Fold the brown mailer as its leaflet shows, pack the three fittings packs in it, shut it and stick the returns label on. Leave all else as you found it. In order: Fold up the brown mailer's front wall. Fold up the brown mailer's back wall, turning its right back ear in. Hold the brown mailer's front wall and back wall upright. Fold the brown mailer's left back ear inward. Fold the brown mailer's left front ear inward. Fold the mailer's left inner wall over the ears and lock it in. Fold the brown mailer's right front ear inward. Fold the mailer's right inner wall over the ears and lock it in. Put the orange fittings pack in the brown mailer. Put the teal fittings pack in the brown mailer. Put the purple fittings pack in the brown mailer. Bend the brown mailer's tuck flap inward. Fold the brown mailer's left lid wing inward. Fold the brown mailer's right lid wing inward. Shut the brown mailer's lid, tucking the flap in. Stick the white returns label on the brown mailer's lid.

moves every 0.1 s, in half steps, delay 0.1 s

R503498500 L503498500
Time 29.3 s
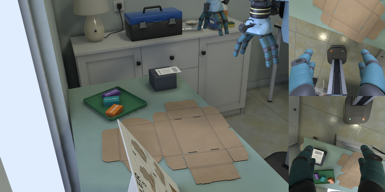C527 R571594585500600500557500418112t519434631i519566631m481566631r481434631e603551654 L586592488500600500443500582111t519566631i519434631m481434631r481566631e657547459

B503502498
B510506492
L503500497 B520511484
B531517477
B540522471
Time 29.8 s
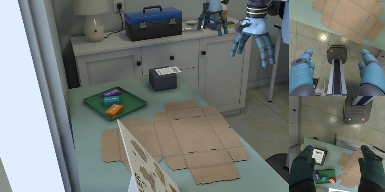C527 R569594584500600500554500416112t519434631i519566631m481566631r481434631e603551651 L582591486500600500446500584111t519566631i519434631m481434631r481566631e652547456

B547526465
B552528461
B555529458
B556530457
B556530458
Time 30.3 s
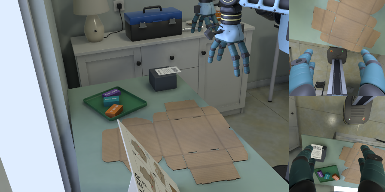C527 R559594573500600500542500409112t519434631i519566631m481566631r481434631e602551636 L558592474500600500458500591111t519566631i519434631m481434631r481566631e625548436

B553528460
B548525464
B541522469
B533518475
B523513482
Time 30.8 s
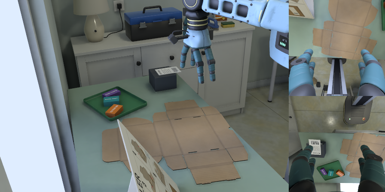C527 R546594564500600500529500404112t519434631i519566631m481566631r481434631e599551619 L531592466501600500471500596111t519566631i519434631m481434631r481566631e590547417

B513508490
hold
hold
hold
hold
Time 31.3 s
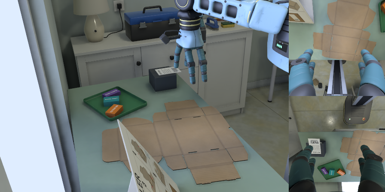C527 R546593563500600500527500404112t519434631i519566631m481566631r481434631e598551617 L529591466500600500473500596111t519566631i519434631m481434631r481566631e586547416

hold
hold
hold
hold
hold
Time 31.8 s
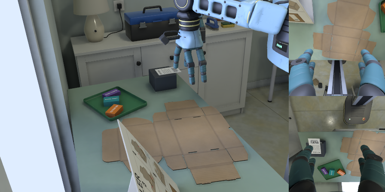C527 R545594563500600500527500404112t519434631i519566631m481566631r481434631e598551617 L529592466500600500473500596111t519566631i519434631m481434631r481566631e585547416

hold
hold
hold
R504506499e497510500 L503508497e499510501
R504522499e497524500 L504522499e499524501
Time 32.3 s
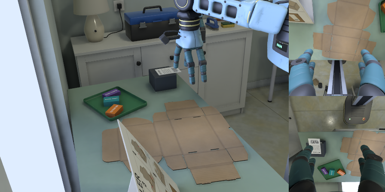C527 R545594563500600500527500404112t519434631i519566631m481566631r481434631e598551617 L529592466500600500473500596111t519566631i519434631m481434631r481566631e585548416

R504542499e500540500 L504542499e499542501
R503558500e500552500 L501558499e499556501
R503564500e500558500 L501564499e499560501
R503562500e500558500 L501562499e499560501
R503558500e497558500 L504558499e499558501
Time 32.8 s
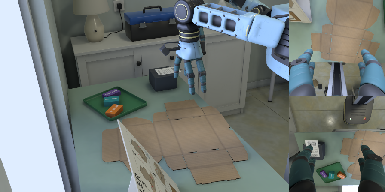C527 R545603563500600500527500404112t519434631i519566631m481566631r481434631e598558617 L529601466500600500473500596111t519566631i519434631m481434631r481566631e585555415

R504552499e497556500 L504552499e499556501
R503540497e496554498 L504540499e500550503
Re496536498
hold
hold
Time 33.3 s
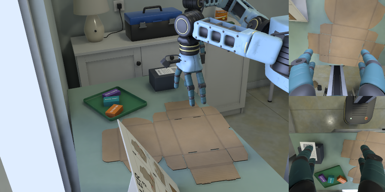C527 R545612563500600500527500404112t519434631i519566631m481566631r481434631e598570617 L529610466500600500473500596111t519566631i519434631m481434631r481566631e585566416

hold
R503500500
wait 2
R501500499
R496504496496498501500e491516502
R486512491489492502500e490530507
R472522485481486506500e480554508
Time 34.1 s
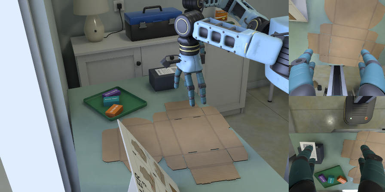C527 R545612563500600499527499404112t519434631i519566631m481566631r481434631e598570617 L529610466500600500473500596111t519566631i519434631m481434631r481566631e585566416

R459530473476478509500e469574507 L501500499
R448538453473470512500e449588501
R436544425471458516500e430596486
R431544395474446519500e408592468 Le499502501
R428540365479434525500e390580449
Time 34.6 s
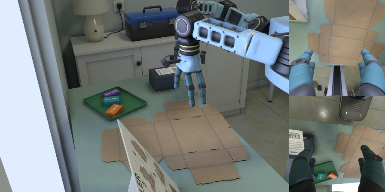C527 R535620554496598481546485413112t519434631i519566631m481566631r481434631e587588616 L529610466500600500473500596111t519566631i519434631m481434631r481566631e585566416

R431532340490424531500e374554426
R438520323503416538500e366518405
R448510320514412544500e373486394
R456500328525414551500e384456386
R464494346535418555500e404432384 Le499504501
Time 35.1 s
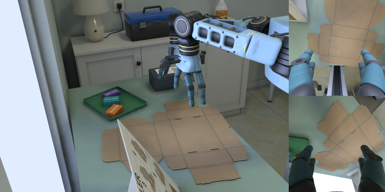C527 R522625526490596473583493445112t519434631i519566631m481566631r481434631e566594603 L529610466500600500473500596111t519566631i519434631m481434631r481566631e585566415

R466488371542426557500e427414391
R467484400545436554500e447410399
R469480428542448548500e467418414
R474480451535460541500e481432433
R480484469526474531500e491450452
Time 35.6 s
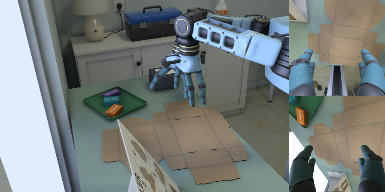C527 R514623500464593490593536499112t519434631i519566631m481566631r481434631e551577579 L529610466500600500473500596111t519566631i519434631m481434631r481566631e585567416

R488490484516484518500
hold
hold
hold
hold
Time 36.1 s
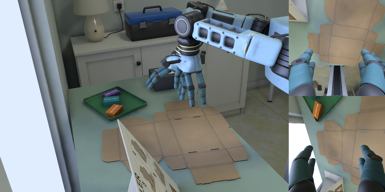C527 R511622497455589494589545512112t519434631i519566631m481566631r481434631e551573575 L529610466500600500473500596111t519566631i519434631m481434631r481566631e585567416

hold
hold
R504498499
hold
hold
hold
R503498500
hold
R503498500
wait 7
Rt500494497i500506497m500506497r500494497
Rt500484492i500516492m500516492r500484492
Rt500477486i500524486m500524486r500476486
Rt500478485i500523484m500523484r500477484
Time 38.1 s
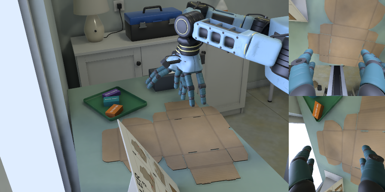C527 R512622497456589494589545512112t519423626i519575627m481575627r481425627e551573575 L529610466500600500473500596111t519566631i519434631m481434631r481566631e585567416

hold
hold
hold
hold
R502504487t500508505i500492505m500492505r500508505 L524512502505480509500t500493500i500507500m500507500r500493500
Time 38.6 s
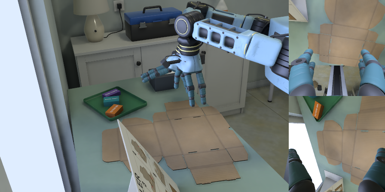C527 R512622497456589494589545512112t519406613i519594613m481594613r481406613e551573575 L529610466500600500473500596111t519566631i519434631m481434631r481566631e585567416

R501508475t500513509i500487509m500487509r500513509 L548528505511458517500t500488500i500512500m500512500r500488500
R500512462t500511507i500487509m500487509r500513509 L573542509516436526500t500488500i500512500m500512500r500488500e545498413
R500514456t500511507i500487508m500487508r500513508 L587550509523424531500t500489500i500511500m500511500r500489500e552498411
R500514456t500510506i500490506m500490506r500510506 L594554514524418532500t500489500i500511500m500511500r500489500
R500516459t500510506i500489507m500489507r500511507 L597556517527416532500t500489494i500511496m500511496r500489496
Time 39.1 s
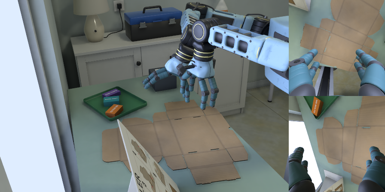C527 R511624491456589494589545512112t519421624i519578624m481578624r481422624e549573569 L539617467484599505443486581086t519551631i519448631m481448631r481552631e593566401

R499514460t500514506i500487506m500487506r500513506 L598558518527416532500t500489488i500511491m500511491r500489491
R499514460t500512505i500488505m500488505r500512505 L598558518526416534500t500484482i500515484m500515484r500485484
R499516455t500510503i500488503m500488503r500512503 L597560519526416534500t500487486i500515484m500515484r500485484
R499520452499500501500t500514501i500487501m500487501r500513501 L594562522524414532500t500499500i500504499m500504499r500496499
R496526449t500512500i500488500m500488500r500512500 L575568531524418529500t500493498i500512495m500512495r500488495
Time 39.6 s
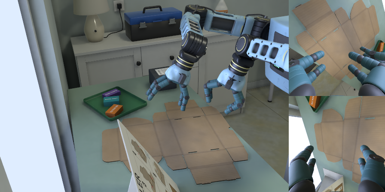C527 R511627483456589494589545512110t519437631i519563631m481563631r481437631e547574562 L555628471459591505416461538047t519530615i519467618m481467618r481533618e598565396

R495530450t500511500i500489500m500489500r500511500 L555576539523428528500t500498499i500501499m500501499r500498499e433518589
R493534452t500503501i500494501m500494501r500506501 L537586534518446522500t500490494i500512493m500512493r500488493e434532588
R493538457t500513501i500480501m500480501r500520501 L529592520512464513500t500488493i500518490m500518490r500482490e448544570
R494540462t500503500i500495500m500495500r500505500 L525592504t500502499i500499497m500499497r500502497e464548544
R494544467t500513499i500481499m500481499r500519499 L521584494503492503500t500506500i500493498m500493498r500507498
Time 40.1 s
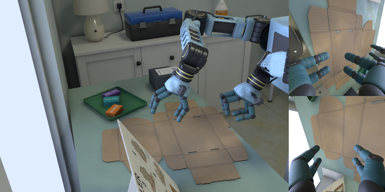C527 R510633474455589494589545512078t519453632i519547632m481547632r481454632e546577552 L566643476444582493418443493024t519521611i519480612m481480612r481520612e587569410

R494546473t500495499i500507499m500507499r500493499 L517558492t500508502i500489501m500489501r500511501
R491548478 L510532496
R489560480
R487572480r500494499 L503502500
R489570483
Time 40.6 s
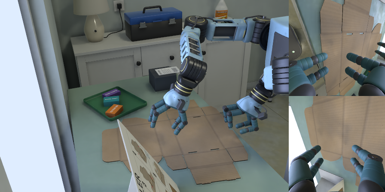C527 R508643468455589494589545512077t519453631i519546632m481546632r481454632e546582546 L568655475443582492419442490038t519527612i519473611m481473611r481527611e583576414

R493560487
R496546493
R500538497
R501524499
hold
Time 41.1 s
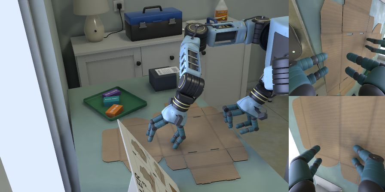C527 R506654465455589494588545512079t519452631i519547631m481547631r481452631e546588542 L569655475443582492419443490038t519527612i519473611m481473611r481527611e583576413

Ri500503500m500503500
hold
Ri500506500m500506500
hold
Ri500507500m500507500 L502510496
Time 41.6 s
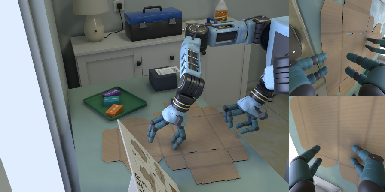C527 R506655465457590494589544512076t519452631i519544631m481544631r481452631e546589541 L569655475443582492419442490038t519527612i519473611m481473611r481527611e584576413

Ri500508499m500508499 L507526490
Rm500509499 L512538486
Ri500509499m500509499 L512540489
Ri500509500m500510499 L505530493
Ri500510500 L493518495
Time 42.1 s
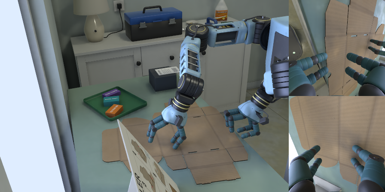C527 R506655465457590494589544512077t519452631i519545631m481545631r481452631e546589541 L570660474443582493419442490038t519527612i519473611m481473611r481527611e583579413

Rm500510499 L487508495
Ri500511500m500511500 L483502496
Rm500511499 L483502496i500499501m500499501
Ri500511499m500512499
Ri500512499
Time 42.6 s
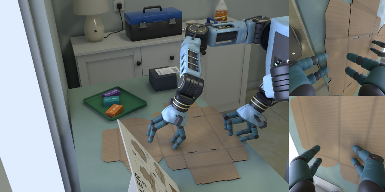C527 R506655465456590494589544512078t519452631i519546631m481546631r481452631e546589541 L568661473443582492419443490037t519527612i519473611m481473611r481527611e583580412

Rm500512499 Li500498502m500498502
Rm500513499
Ri500513499
Ri500513498m500513498 L492500500
L490494498
Ri500514498m500514498 L489484500
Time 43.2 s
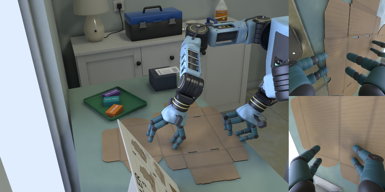C527 R506655465456590494589544512078t519452631i519546631m481546631r481452631e546589541 L568661473444582493418443490039t519527612i519472612m481472612r481527611e583579412

L487472498e507478493
L485462498e510470491
Ri500514498m500515498 L482452498m500501499e513464488
Ri500515498 L479448498i500502498m500502498
Rm500515497 L476446498i500503498m500503498
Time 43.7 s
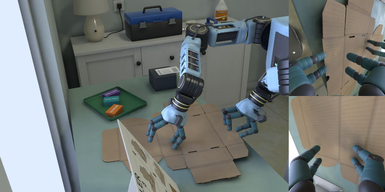C527 R506655465456590494589544512079t519452631i519546631m481547631r481452631e546589541 L567655473444583493418444490041t519527612i519470614m481470614r481527611e585575411

Ri500515497 L472446496i500504497m500503497
Ri500516497m500516497 L469446496i500504497m500503497
L466446496i500504497m500503497
Ri500517497m500516497 L466448496i500503497
L463448496
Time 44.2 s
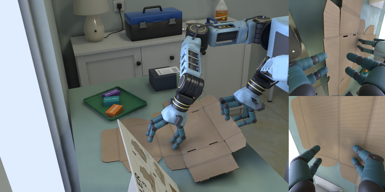C527 R506655465456589494589545512078t519452631i519546631m481547631r481452631e546589541 L564644473444583492418444490038t519527612i519472612m481473611r481527611e588569407

L462450494m500501499e520474484
Ri500518497m500517497 L459452494e519474485
L458454495m500500501e518478487
L458458495i500500501m500499502e515482489
Ri500519496 L466472496i500499501m500498502
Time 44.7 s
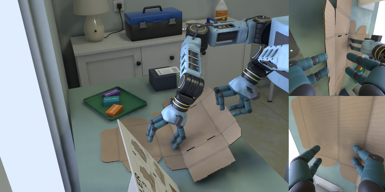C527 R506655465456589494589545512079t519452631i519546631m481547631r481452631e546589541 L559633472444583492418444489036t519527612i519475610m481475610r481527611e592564404

L475486496i500499502
Li500498502m500497503
Ri500519496m500517496
Li500498502m500497503
Li500498502m500497503
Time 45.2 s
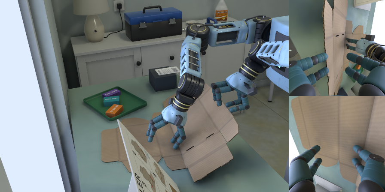C527 R506654465456589494589545512080t519452631i519548631m481548631r481452631e546589541 L557630472444582493418443489037t519527612i519474610m481474610r481527611e594562403

Rm500516497 L494516503i500498502m500497503
L509536510i500498502m500497503
Rm500515498 L525558518i500498502m500497503
Ri500518496 L537574526
Rm500514498 L544584530
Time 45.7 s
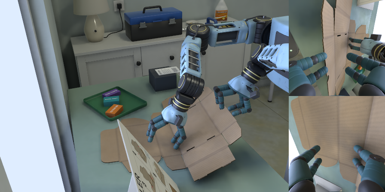C527 R506654465456589494589545512081t519452631i519549631m481549631r481452631e546589541 L560635473444582492418443490039t519527612i519472612m481471613r481527611e592564405

L550592527m500501500
L553592522i500501499m500502498e460546556
Ri500515497m500512498 L547594516e465550554
Ri500514498m500511499 L531586507e474546540
L514570498
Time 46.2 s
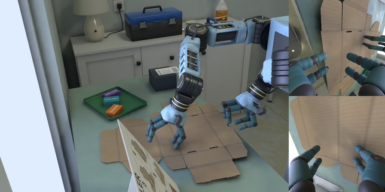C527 R506654465457590494589544512083t519452631i519551630m481551631r481452631e546589541 L569653478443582492419442490039t519527612i519472612m481472612r481527611e583572416

Ri500513498m500510499 L492546491
L472526488
Ri500513498 L457512488
Rm500510498 L447504489
Ri500512498m500509498 L452500492
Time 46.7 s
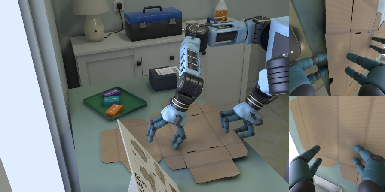C527 R506654465457590494589544512082t519452631i519550631m481550631r481452631e546589541 L564661476443582492419443490038t519527612i519473611m481473611r481527611e582577416

L468500494
R503508503i500512498
R503492506498502504500m500509499
R506484516493510498500i500512498e498484521
R514484533483522494500i500510499m500507499e495488548
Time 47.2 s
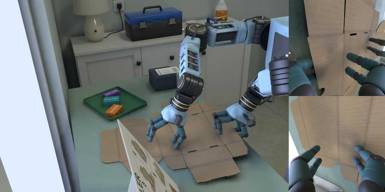C527 R506654465457590494589544511085t519452631i519553631m481553631r481452631e546589541 L560661476443582493419443490038t519527612i519473611m481473611r481527611e583577415

R523488555472536485500i500503500m500497500
R534496578461550476500i500492501m500492501 Lm500499501
R540502594455560468500i500489501m500492501
R543504602449566465500 Li500499501
R543506599452564466500m500497500
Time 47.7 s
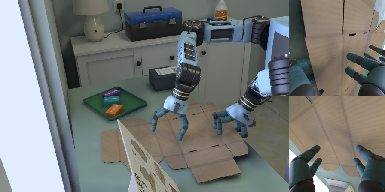C527 R512653480467593483592527471083t519452631i519551631m481550631r481452631e546589563 L560661476443582493419443490038t519527612i519473612m481473612r481527611e583577415

R539504589455558468500i500497500 Lm500499500
R533510571464546473500
R522520550475534482500
R513528529486520488500
R507538513
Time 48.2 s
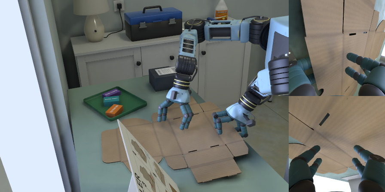C527 R518655493475592470581502441080t519452631i519548631m481548631r481452631e551593581 L560661476443582493419443490038t519527612i519473612m481473612r481527611e583577415

R504534504 L497492497502500493500
L492474497502500482500
Ri500499501 L475456496504500469500i500499500e523466466
L454446494504500463500e525462466
Ri500500502 L434448493506500465500
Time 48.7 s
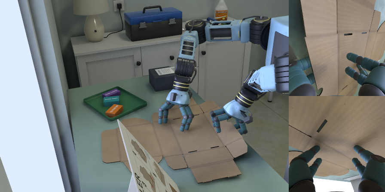C527 R518658494478592467579498439080t518451631i519548630m481548631r481452631e552595584 L558657475454589493412454489041t519527612i519470614m481471613r481527611e585573411

L415460491505500473500i500502498
Ri500501502 L410478491505500482500m500502498
L414498492i500503497
R503520503t500502500 L431506493m500503497
Ri500501501 Li500503497
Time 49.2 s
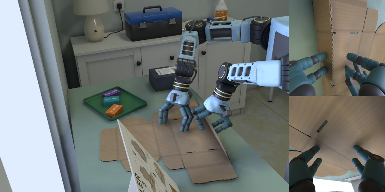C527 R518658494477592469579499438082t518450631i519548631m481548631r481452631e552595583 L543653473467594496407466488038t519527612i519473612m481471613r481527611e586573409

Li500501499
Rt501503501 L490502498i500499501m500502498
hold
Rt502503501
hold
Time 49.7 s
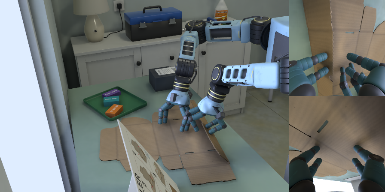C527 R518658494476592469579499438082t518451631i519548631m481548631r481452631e552595583 L540654473467594496407466488038t519527612i519473612m481473611r481527611e586574409

Rt502504501 L500500500t500497498i500503498m500504498r500497498
L517494501500502500500
L538492500500504497500t500497498i500503498r500497498
L555500501500506489500t500497499i500503499m500501500r500496499
L562514502501504477500t500497499i500503499m500499500r500496499
L564522504501502466500t500495500i500500499m500498501r500495500e499510496
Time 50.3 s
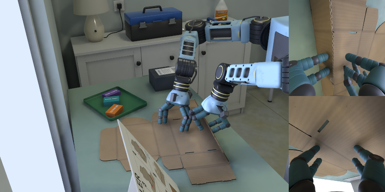C527 R518658494476592469579500439082t519451631i519549631m481548631r481452631e552595583 L546653473469595497405469490031t519523609i519476610m481476609r481523609e587574407

L559524505503500459500t500495500i500499500r500495500e496514501
Rt501504500i500499500 L544518503503500468500t500495500r500495500e497512500
L527510502t500495500r500495500
Lt500495500r500495500
Lt500495500r500495500
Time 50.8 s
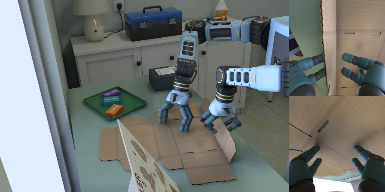C527 R518658494476592469579500439082t519451631i519549631m481548631r481452631e552595583 L556657474489599499401489490024t519516609i519476609m481475610r481516609e586575407

Ri500498501 Lt500495500r500495500
Rt501505501 L500500500t500495500r500495500
Lt500495500r500495500
Lt500495500r500495500
Lt500495500r500495500
